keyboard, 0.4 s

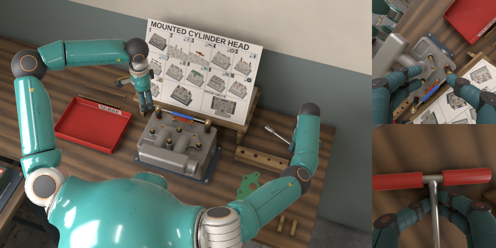R 395 1517 947, 0 100 0, -69 0 -73, 1, tips 0 -10 142, 12 9 144, -12 8 144. L -162 1217 958, 0 100 0, -31 0 95, 36, tips 0 27 146, 12 -26 147, -12 -26 147. Base. Camera 1531, -2 82 58, 100 2 0

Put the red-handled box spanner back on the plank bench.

R> z47 thumb 0 -12 2 index 0 11 2 middle 0 11 2
